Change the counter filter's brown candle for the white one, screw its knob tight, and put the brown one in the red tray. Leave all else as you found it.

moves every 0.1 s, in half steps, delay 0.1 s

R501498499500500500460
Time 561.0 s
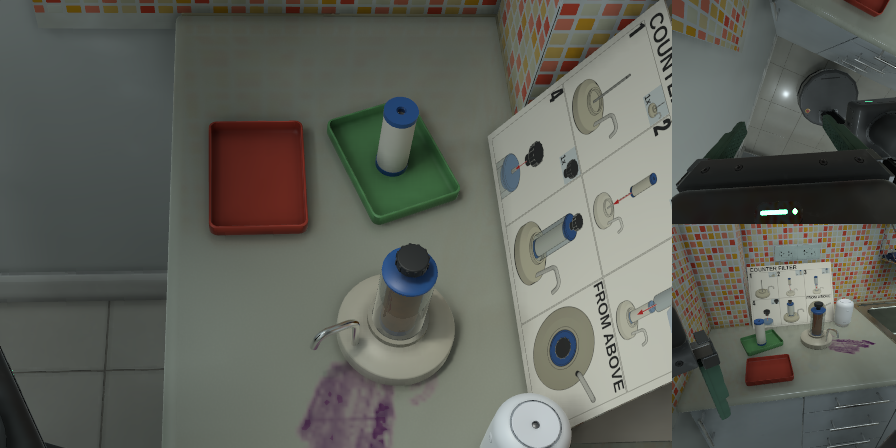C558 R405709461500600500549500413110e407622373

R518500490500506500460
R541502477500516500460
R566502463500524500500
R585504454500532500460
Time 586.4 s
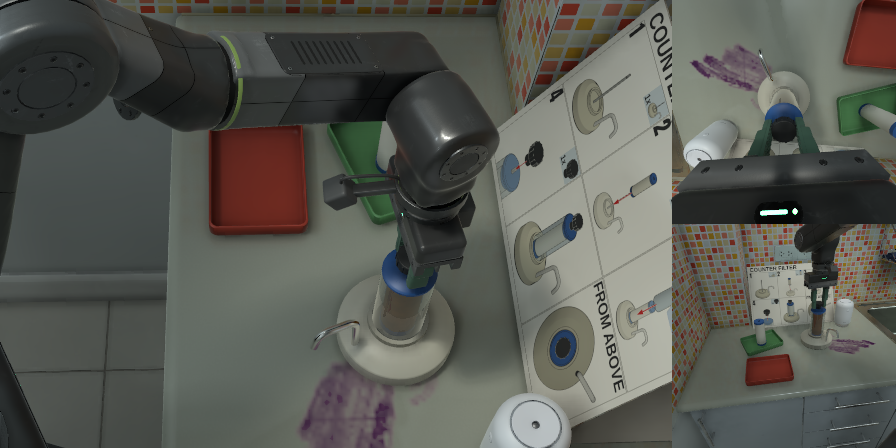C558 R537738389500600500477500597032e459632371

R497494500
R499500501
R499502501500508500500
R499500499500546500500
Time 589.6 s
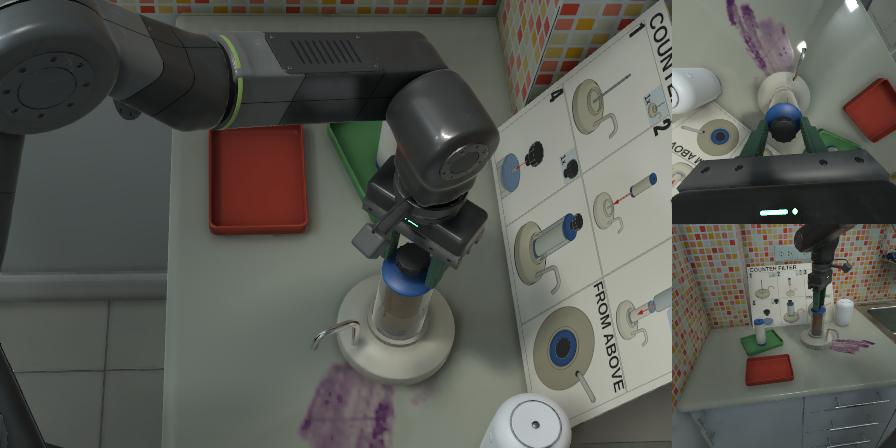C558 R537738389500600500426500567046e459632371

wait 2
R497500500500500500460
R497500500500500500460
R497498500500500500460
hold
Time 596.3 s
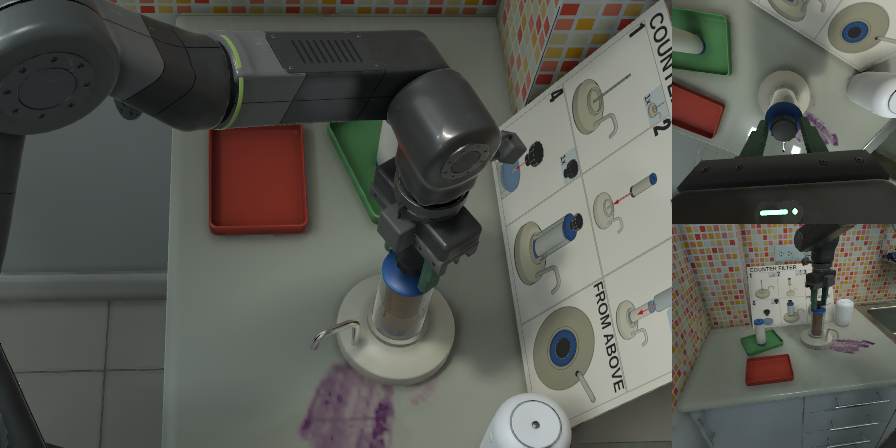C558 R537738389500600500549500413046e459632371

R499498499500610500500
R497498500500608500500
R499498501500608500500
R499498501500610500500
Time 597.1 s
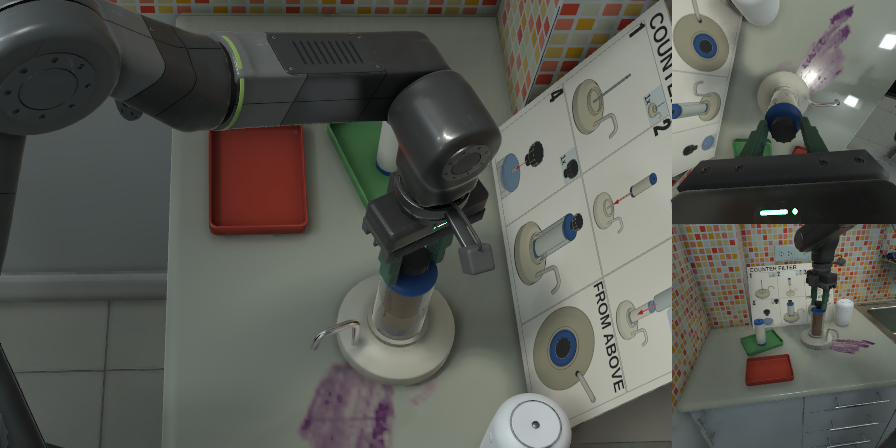C558 R537738389500600500408500461046e459632371

R497498500500608500500
R497498500500610500500
R497498500500610500500
R499498499500602500500
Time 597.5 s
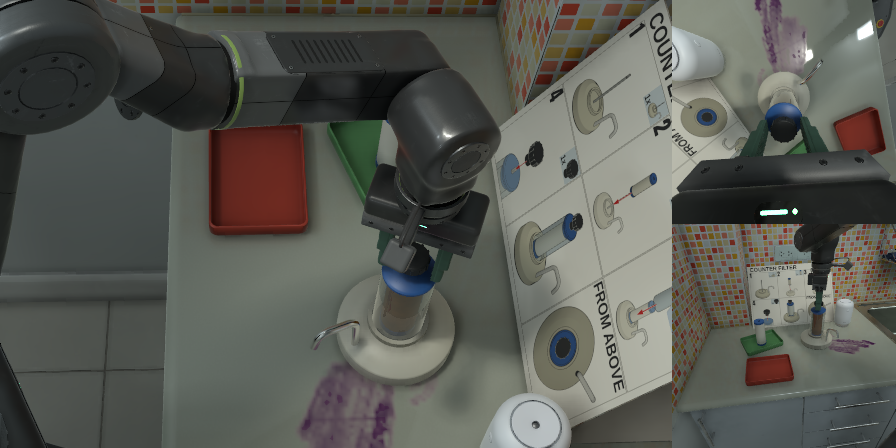C558 R537738389500600500409500542046e459632371

R499498499499562499500
R499500499499522499500
hold
R497498500500500500460
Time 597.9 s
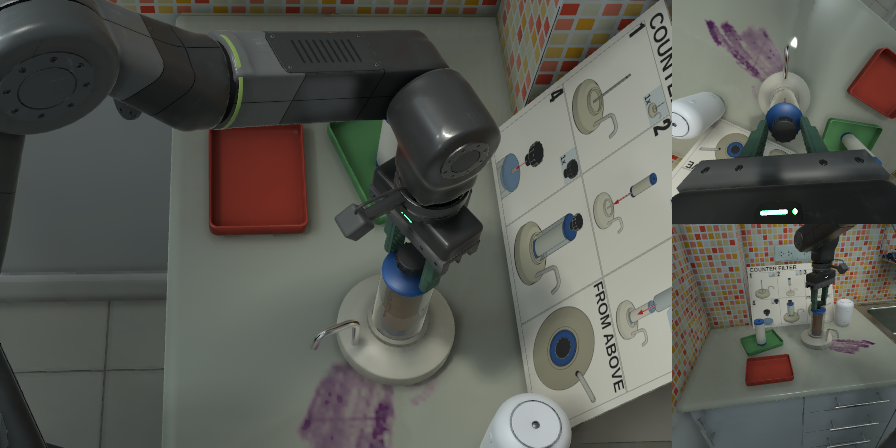C558 R537738389500600500440500580046e459632371

R497498500500498500460
R497498500501498499460
hold
R499498499500500500500
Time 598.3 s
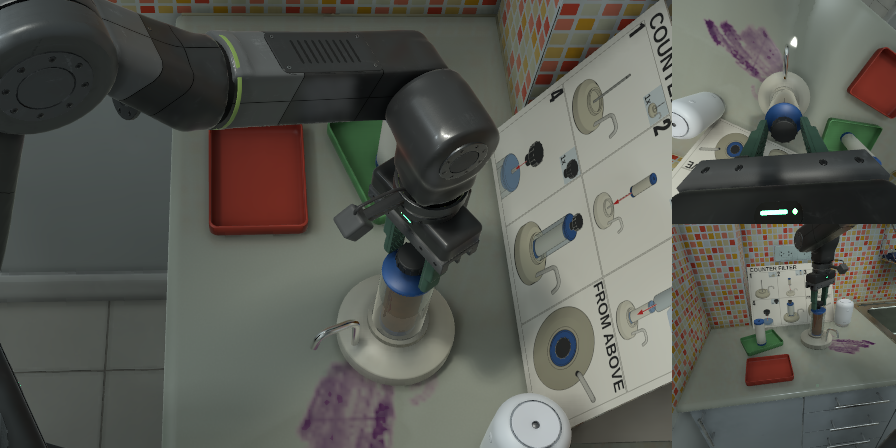C558 R537738389500600500440500580035e459632371

R499498499500500500490
R499498499500500500490
R499498499500500500490
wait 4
R499498499500456500500
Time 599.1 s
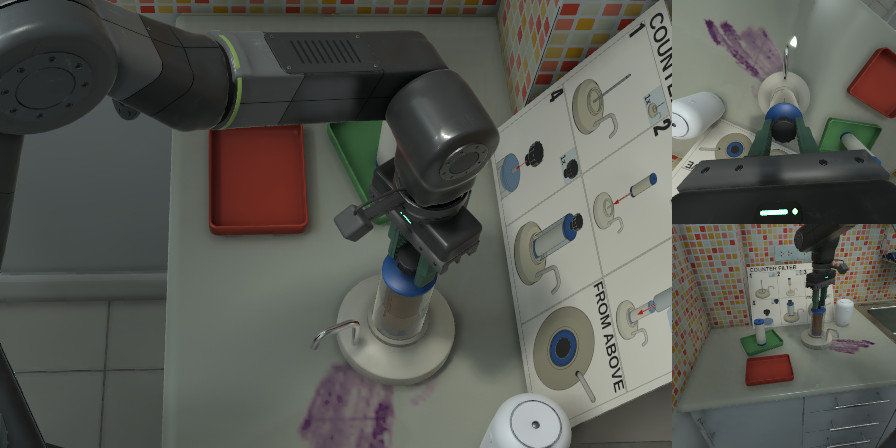C558 R537738389500600500440500580032e459632371

R499498499500412500500
R499496499500398500500
R499494499500396500500
R499494499500396500500
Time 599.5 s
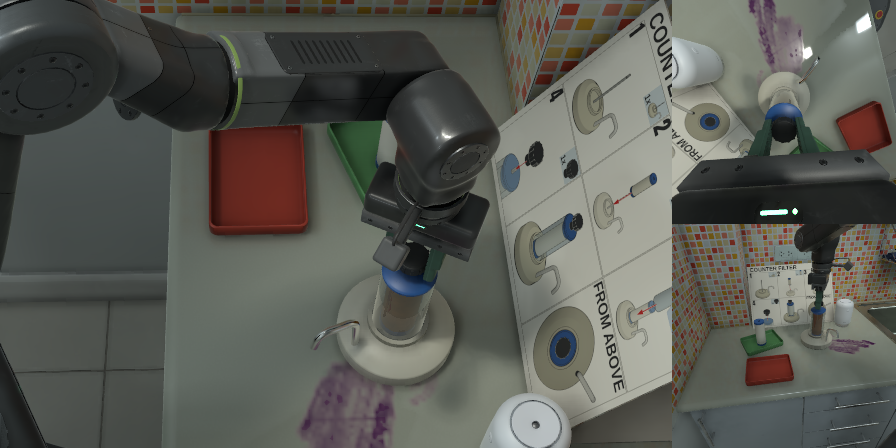C558 R537738389500600500404500529032e459632371

R499494499500396500500
R499494499500396500500
R497494500500396500500
R497494500500396500500
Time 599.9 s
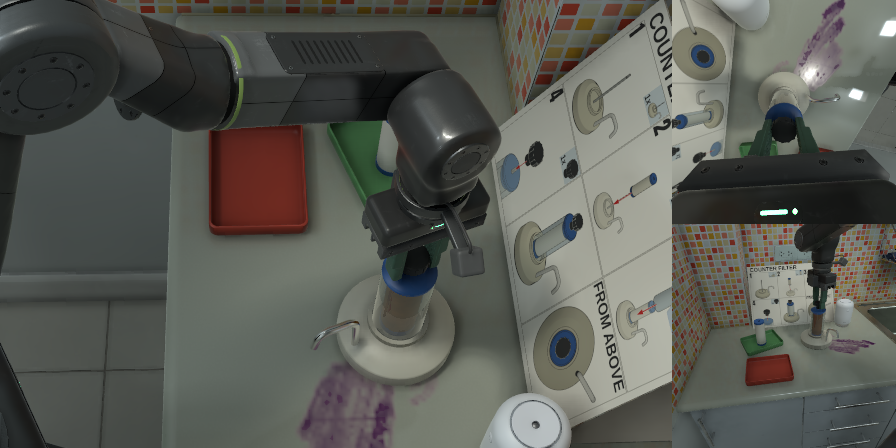C558 R537738389500600500412500452032e459632371

R497494500500396500500
R497494500500396500500
R497494500500396500500
R497494500500396500500
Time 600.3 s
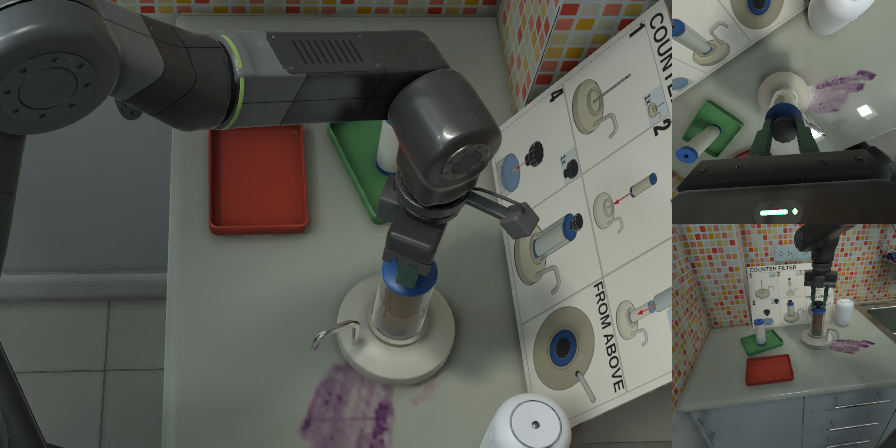C558 R537738389500600500473500404032e459632371

R497494500500396500500
R497494500500396500500
R496494498500396500500
R496494498500396500500
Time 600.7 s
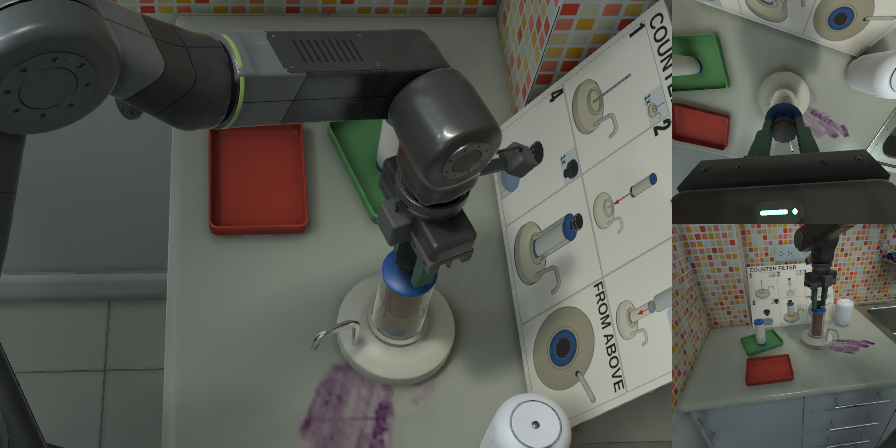C558 R537737390500600500550500413032e459632371

R497498500500404500500
R497500500499440501500
R497500500499478501500
hold
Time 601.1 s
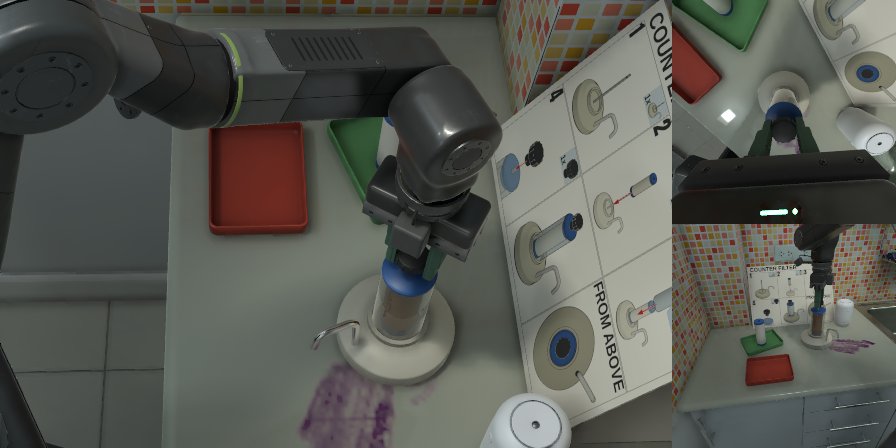C558 R537737390500600500588500453032e459632371

hold
R492480499
R481464503
R453474510
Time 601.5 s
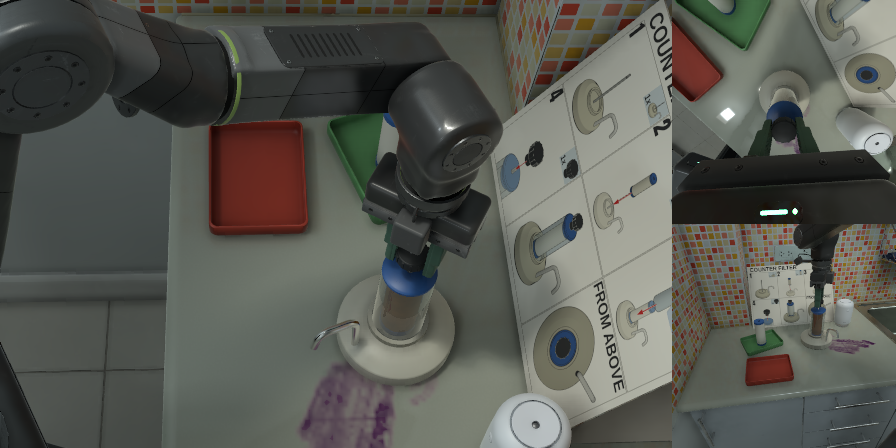C558 R536735390500600500589500454032e458632371

R427500520
R412522524
R405534525
R404544524
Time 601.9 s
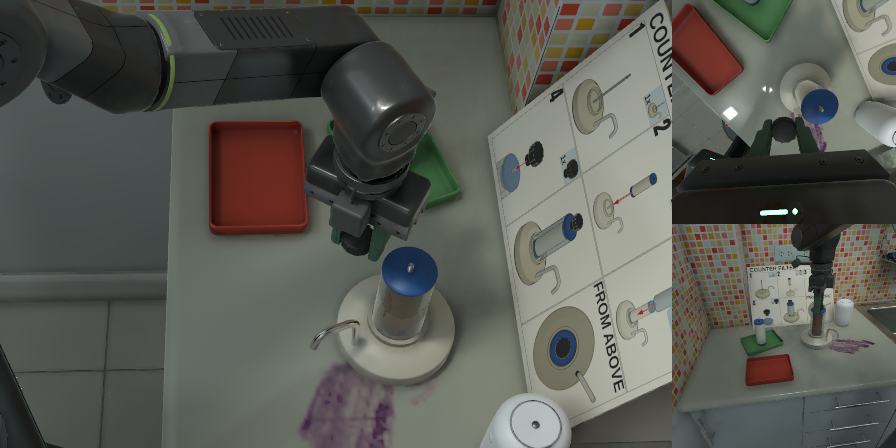C558 R520736394500600499589500454032e448627370

R409552522
R424566520
R440582516
R460594509
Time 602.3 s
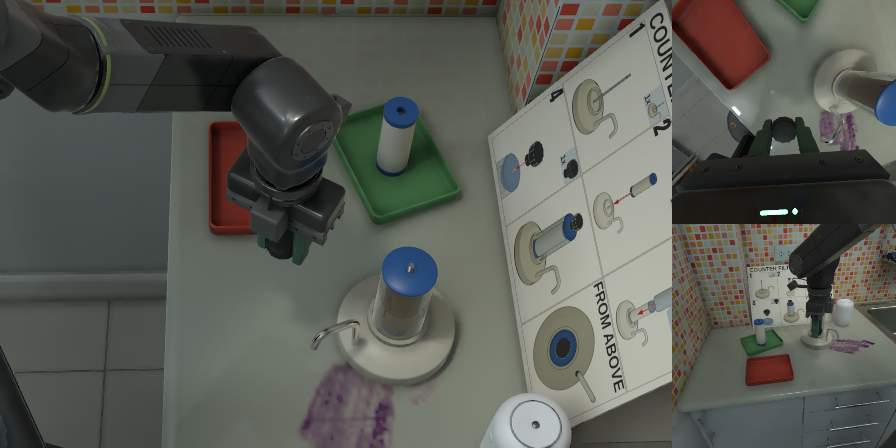C558 R502749399500600499589500454032e442626372

R477598504
R490590501
R497576500
R499552499
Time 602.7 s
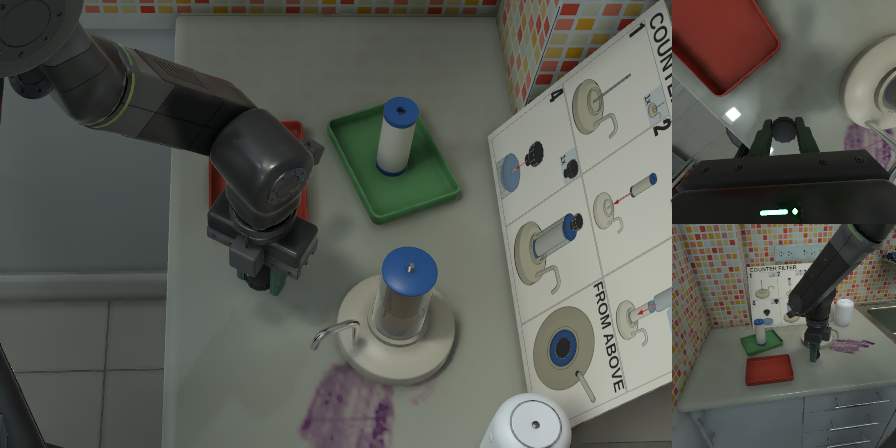C558 R498770400499600499589500454032e451632382

R499530499
R499514499
hold
hold
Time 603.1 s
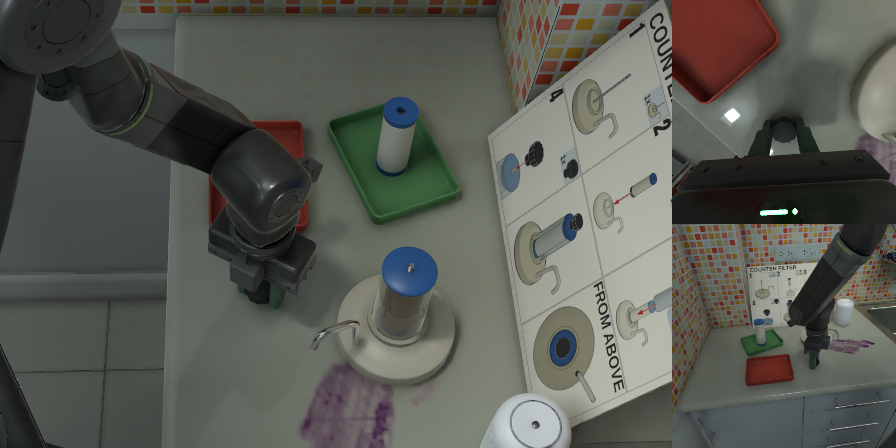C558 R498776400500600500589500454032e457636387

R497500500500500500527
hold
hold
R499500499
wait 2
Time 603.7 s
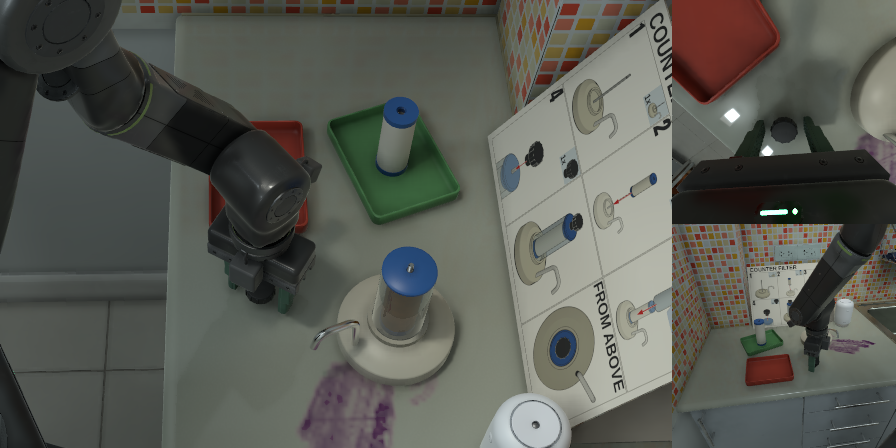C558 R498777400500600500589500454059e457636387

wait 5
R500498497
hold
hold
hold
